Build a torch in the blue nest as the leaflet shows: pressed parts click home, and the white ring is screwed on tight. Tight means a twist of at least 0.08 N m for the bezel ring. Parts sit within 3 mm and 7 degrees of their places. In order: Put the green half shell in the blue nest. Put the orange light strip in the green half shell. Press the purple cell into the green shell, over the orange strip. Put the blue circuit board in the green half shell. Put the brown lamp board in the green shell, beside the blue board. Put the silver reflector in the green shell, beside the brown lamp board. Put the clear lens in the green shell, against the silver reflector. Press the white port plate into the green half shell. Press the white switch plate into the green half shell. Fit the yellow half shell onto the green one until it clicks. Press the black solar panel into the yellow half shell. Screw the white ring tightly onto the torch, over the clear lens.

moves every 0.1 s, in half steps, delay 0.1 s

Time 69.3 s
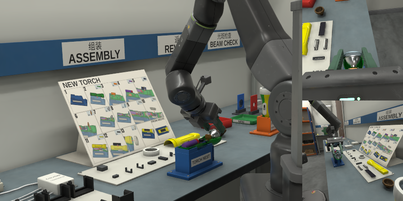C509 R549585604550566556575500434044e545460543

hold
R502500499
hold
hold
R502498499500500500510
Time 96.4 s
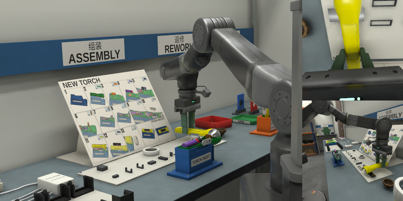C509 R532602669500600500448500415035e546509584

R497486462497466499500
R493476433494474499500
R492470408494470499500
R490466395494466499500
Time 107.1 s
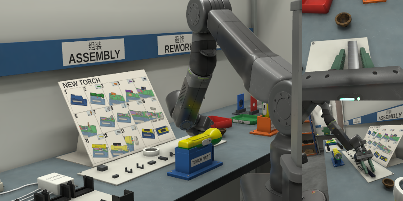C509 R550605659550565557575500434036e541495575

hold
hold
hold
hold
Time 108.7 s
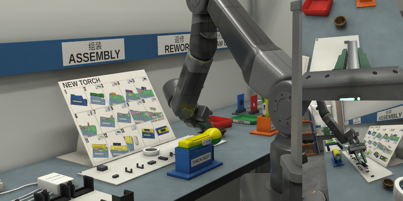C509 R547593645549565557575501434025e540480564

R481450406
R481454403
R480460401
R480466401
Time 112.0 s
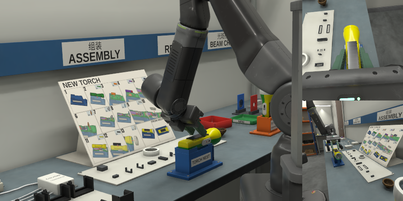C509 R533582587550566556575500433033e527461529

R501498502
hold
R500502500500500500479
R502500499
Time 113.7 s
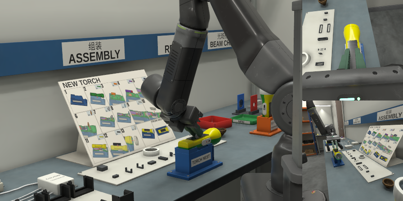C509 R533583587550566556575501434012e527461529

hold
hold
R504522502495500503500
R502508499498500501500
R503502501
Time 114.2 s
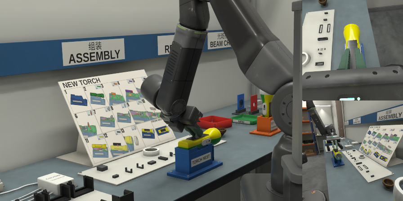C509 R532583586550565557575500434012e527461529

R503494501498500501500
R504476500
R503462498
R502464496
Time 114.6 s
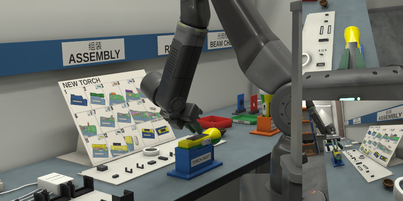C509 R533580587550565557575500434012e528460527

R501474497
R500486500
hold
hold
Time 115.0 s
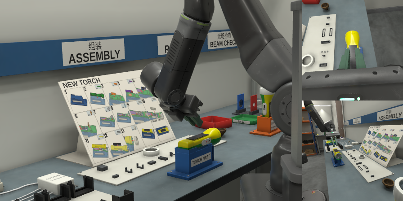C509 R533575586550566557575500434012e532456524

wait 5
B502498502
R503500501 B507493510
B514486521
B522478531
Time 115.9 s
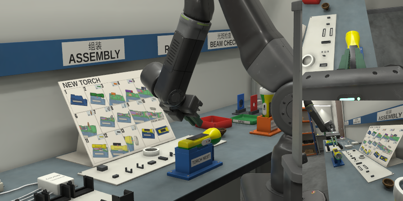C509 R532575587549565557576500435012e533456524

B530471540
B536465548
R501502502 B541461556
B545458561
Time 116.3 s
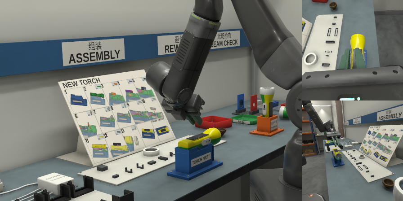C509 R533575592542565563583500444012e540456530

B548456564
B549455566
B549456566
B547457564
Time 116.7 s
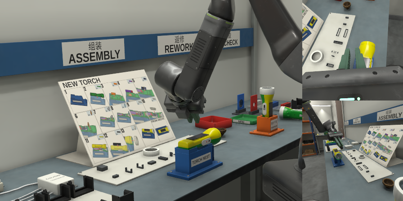C509 R531575600530565570592500461012e550456540

B544459560
B540462555
B535467548
B529473539
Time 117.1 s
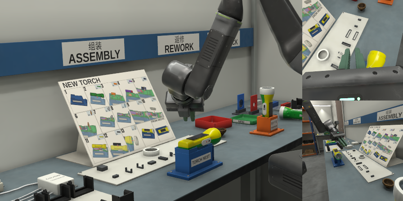C509 R528575607516566574598500478012e557456552

B522479530
B514486520
B506493509
hold
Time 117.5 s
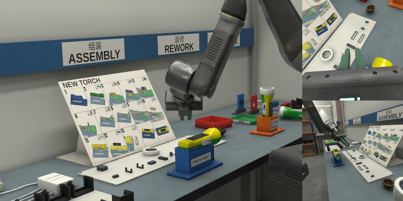C509 R526576611509566575599500488012e560456559

hold
hold
hold
R494508506494506502540
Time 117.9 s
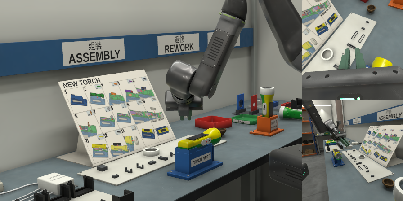C509 R525575611509565575599500488012e560456559

R486518511487514501540
R477528517481520503540
R471532518474524504540
R470534519473526505540
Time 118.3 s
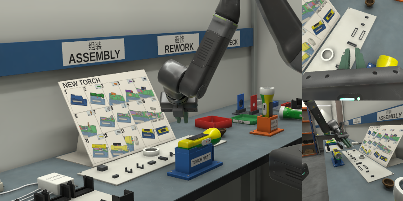C509 R522579613515572568598500479014e557458561

R469534518472526508533
R469536518471524511500
R466534517471522514500
R466534517471520514500
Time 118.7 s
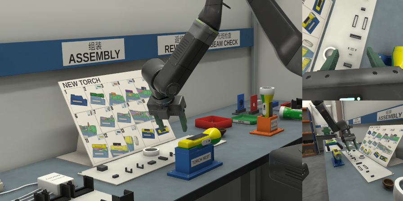C509 R515587617522585547592499461068e552463568

R466532517470518516500
R463532516471518518500
R461532517471518518500
R461532517472516520500
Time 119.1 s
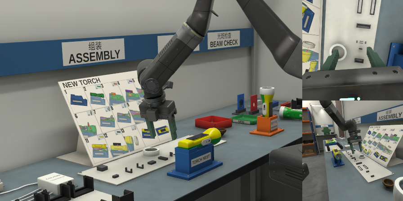C509 R507595621516596524585499448068e548468577

R463530516473514522500
R469524515477512519500
R477516512484516515500
R489508505494550509500
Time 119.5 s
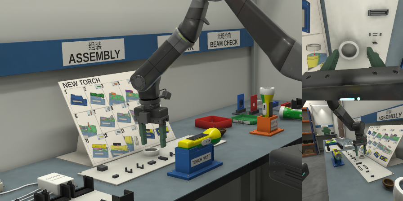C509 R498602625504600504579499439068e546474586

R497502499498588504500
R503498498500604500500
R504498500500598500500
R502498499500562500500
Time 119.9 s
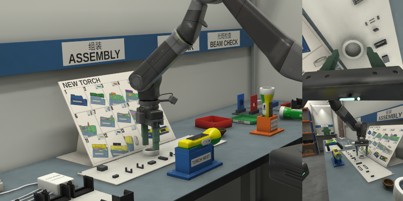C509 R497603625500600500535500406068e545475588

hold
R502498499500504500500
hold
hold
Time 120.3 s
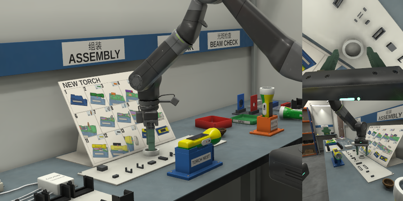C509 R497603625500600500508500400068e545475588

hold
hold
R503496498
hold
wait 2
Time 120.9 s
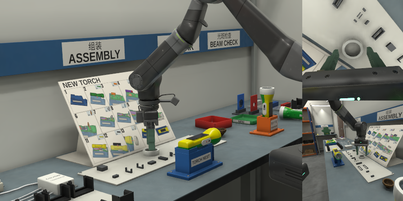C509 R497603625500600500508500400068e546474588

R502510499
R502520499
R503522501
R503516501
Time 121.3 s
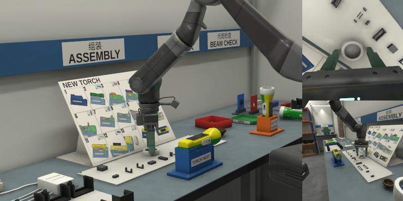C509 R497606625500600500508500400068e544476588

R502510499
R502504499
hold
R503498498501500502477
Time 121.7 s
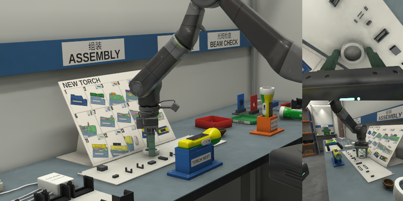C509 R497608625500600500508500400068e543478589

hold
R502498499
hold
hold
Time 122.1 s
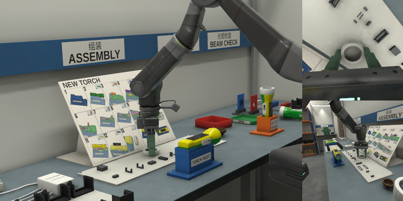C509 R497608625500600500508500400055e543477588

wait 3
R503484501
R504468500498500501500
R517466494490502506500
R531474490480504510500
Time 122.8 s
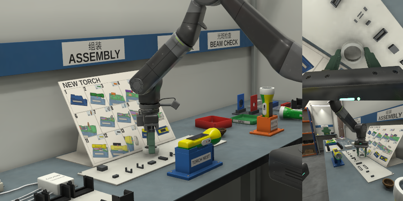C509 R497605625499600500508500400055e545475588

R543474489474504514500
R548472486470506516500
R550468485469506518500
R550468485467506519500
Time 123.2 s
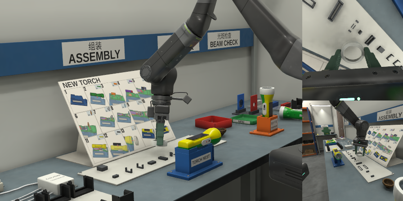C509 R505599623489598482505483402055e554469593

R551466487467506519500
R551466487467506519500
R550464485467506519500
R551466487468506520500
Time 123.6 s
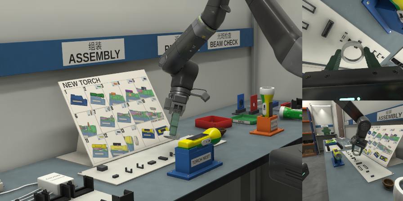C509 R515592620474588460505460408055e565464600

R551466487470506519500
R551464487469506518500
R551464487467506519500
R550464490467506519500
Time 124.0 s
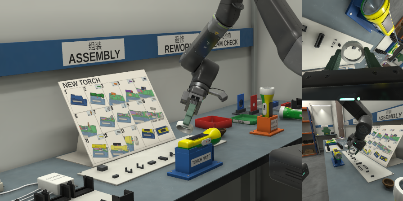C509 R526585617460572443508441420055e574462607

R550468490469506518500
R549474488469506518500
R549494488467506519500
R548516491467506519500
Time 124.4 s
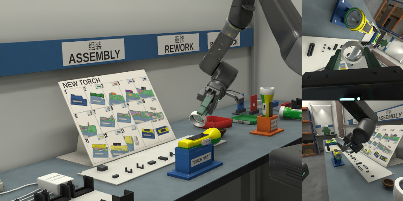C509 R537578615448550431513425436055e582464616

R545528493469506518500
R542532492470506519500
R544530491470506519500
R542530492469504518500
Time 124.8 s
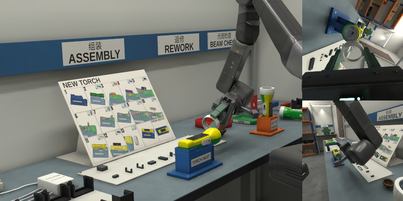C509 R546583613439524424523414455055e585478633

R536526494474504514500
R527520495481504512500
R514510491490502506500
R499502491
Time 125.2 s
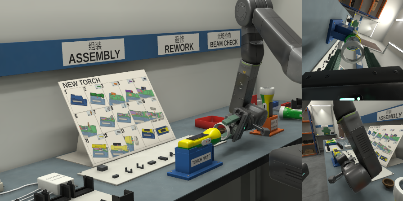C509 R554589612435502424531410471055e588494646

R496498493
hold
R501500497
hold
hold
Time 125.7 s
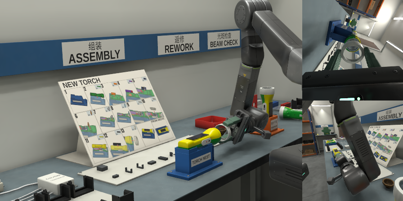C509 R554589611435500424532409473055e588495646

hold
R499500498
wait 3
R494500490
R487498482500502500500
R482498476
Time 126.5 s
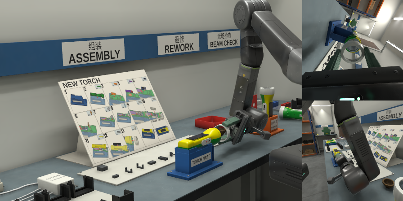C509 R553589610435500424532409473055e587495646

R480498472
R481500474
R485500481500502500500
R489498486
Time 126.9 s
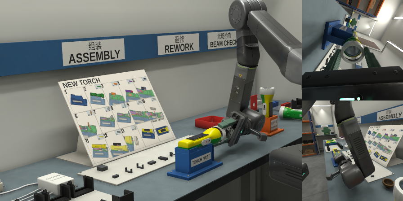C509 R549589605434500425532409472055e583495644

R490498488
R493498488
R494500490
R495500492
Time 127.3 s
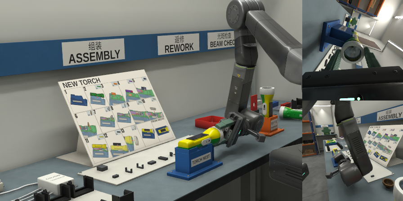C509 R547589603434500425531409472055e581495643

R497498495495500496500
R497498495471500469500
R498498494443500436500
R498498494432500422500
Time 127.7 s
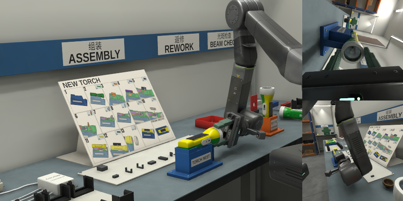C509 R546589602434500425516402486055e580495643

R497498495428500420500
R498498497428500420500
R498498497428500420500
R497498495428500420500
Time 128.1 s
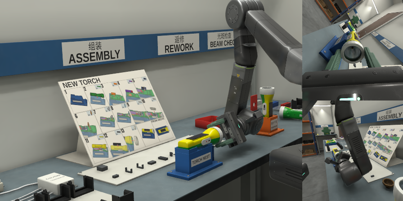C509 R546589602434500425459416536055e580495643

R497498495428500420500
R497498495428500420500
R497498495427500418500
R497500495427500418500
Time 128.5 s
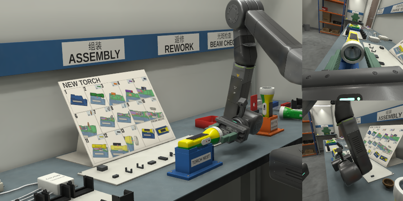C509 R546589602434500425426481564055e580494643

R497500495428500420500
R497498495428502420500
R497498495428502420500
R497500495428500420500
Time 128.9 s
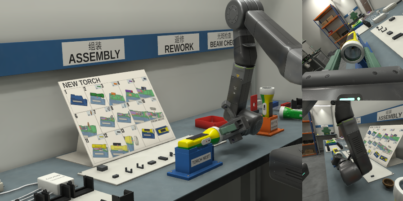C509 R546589602434500425439558554055e580495643

R496500498428500420500
R495500496429500417500
R497500495429500417500
R497500495430500419500
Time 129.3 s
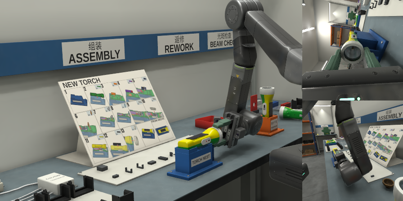C509 R546589602434500425489599509055e579495643

R497500495433500424500
R497500495457500451500
hold
hold
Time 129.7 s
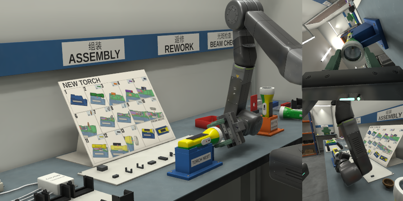C509 R546589602434499425531591472055e579495643

hold
R498500497500500500510
R498500497500500500508
hold
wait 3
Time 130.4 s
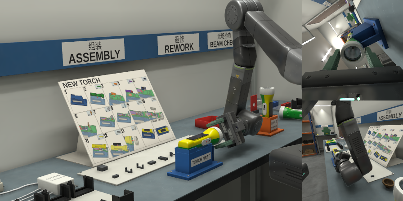C509 R546589602434499425531591472065e579495643

R501498497515500516500
R502498499542502547500
R502500499561502570500
R503500498567500576500
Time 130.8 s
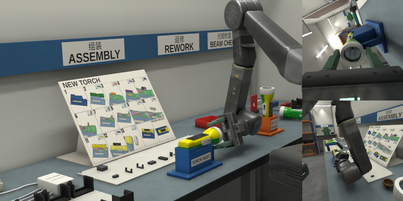C509 R545589602434500425516598486063e579495643

R503498498568500578500
R502498499568500578500
R502500499568502578500
R502500499568502578500
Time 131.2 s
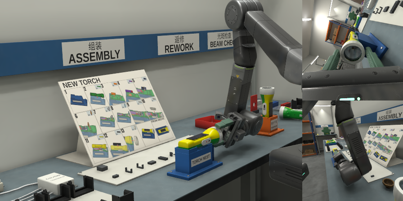C509 R546589602434499425460585534063e579495643

R502500499567500576500
R502498499569500575500
R502498499568500578500
R502498499568500578500
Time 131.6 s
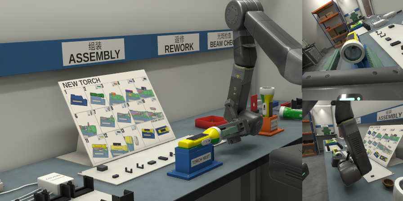C509 R546589602434500425427524564063e580495643

R502500499568500578500
R501500497568500578500
R501500497552500560500
R502498499525500529500
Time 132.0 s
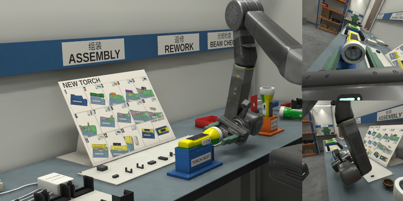C509 R546589602434499425435449557063e580495643

R502498499
hold
R501500497500500500483
hold
hold
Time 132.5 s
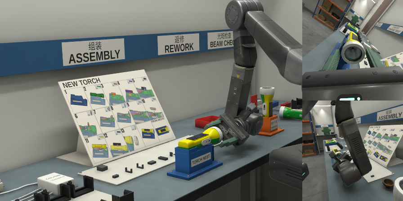C509 R546589602434499425443435551063e580495643

hold
hold
hold
R500498500485500481500
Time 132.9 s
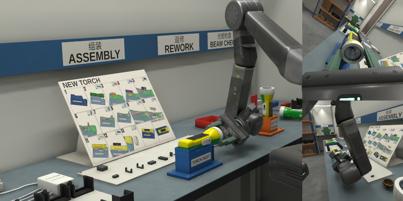C509 R546589602434499425443435551055e580495643

R499498498457500451500
R501500497440500431500
R501500497433500424500
R499500498432500422500
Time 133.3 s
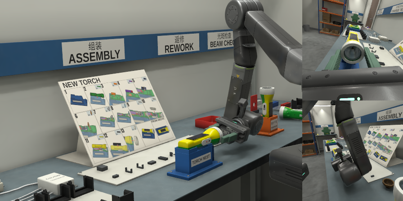C509 R546589602434500425426481565055e580495643

R499500498433500424500
R501500497433500424500
R501500497432500422500
R501500497432500422500
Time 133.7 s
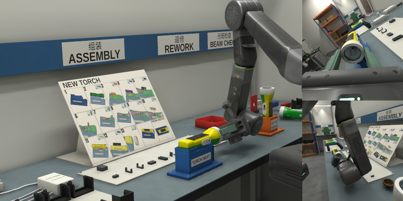C509 R546589602434499425437555555055e579495643

R501500497432500422500
R501500497432500422500
R499498498433498424500
R499498498433498424500
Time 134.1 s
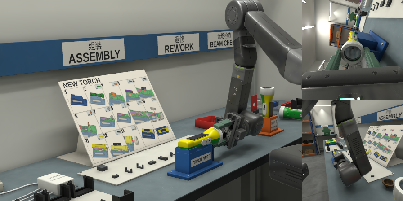C509 R546589601434499425483598513055e580495643

R501500497434500421500
R501500497448500440510
R501500497475500471508
hold
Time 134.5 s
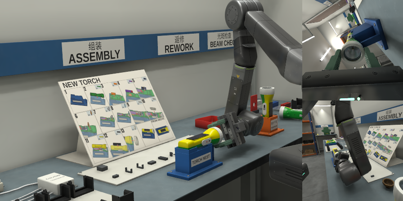C509 R546589601434499425530591472055e579495643

hold
R499498498516500518500
R500498500544500550500
R502498499564500571500
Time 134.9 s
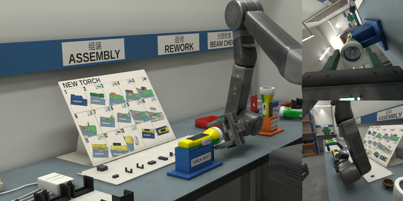C509 R546589601434499425522595480063e579495643

R502500499570500577500
R502500499568500578500
R502500499569500579500
R502498499569500579500
